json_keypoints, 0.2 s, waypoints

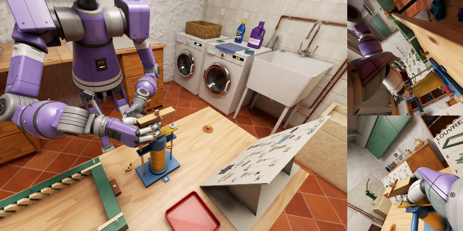R 569 6 248, -1 97 -23, 100 1 0, 7, tips 15 35 125, 24 57 126, 7 57 126, -10 40 66. L 432 11 120, 100 1 0, -1 100 0, 74, tips 15 -2 124, 21 -91 125, 4 -92 125, -13 -92 122. Base. Camera 877 -166 572, -61 48 -63, 58 81 5
{"right": {"points": [570.3, -110.7, 274.7, 555.7, 6.1, 247.6, 582.4, 6.4, 247.6], "thumb": [15.1, 35.4, 124.6], "index": [24.1, 56.8, 125.9], "middle": [6.6, 57.4, 125.5], "ring": [-10.1, 40.1, 65.9]}, "left": {"points": [312.2, 10.1, 119.7, 431.8, 58.4, 119.5, 432.7, -36.1, 119.8], "thumb": [14.8, -1.8, 124.3], "index": [21.2, -91.0, 125.5], "middle": [3.7, -91.6, 125.3], "ring": [-12.8, -92.1, 121.6]}, "base": [0.0, 0.0, 0.000]}

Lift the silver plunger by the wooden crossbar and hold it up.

{"right": {"points": [570.2, -110.7, 274.9, 559.0, 6.1, 247.8, 579.0, 6.3, 247.8], "thumb": [15.0, 38.8, 124.6], "index": [24.1, 50.9, 125.9], "middle": [6.6, 51.9, 125.5], "ring": [-10.1, 40.3, 65.5]}, "left": {"points": [312.2, 10.1, 119.7, 431.8, 58.3, 119.5, 432.6, -36.0, 119.8], "thumb": [14.8, -1.7, 124.2], "index": [21.2, -90.9, 125.4], "middle": [3.6, -90.7, 125.3]}, "base": [0.1, 0.0, 0.000]}
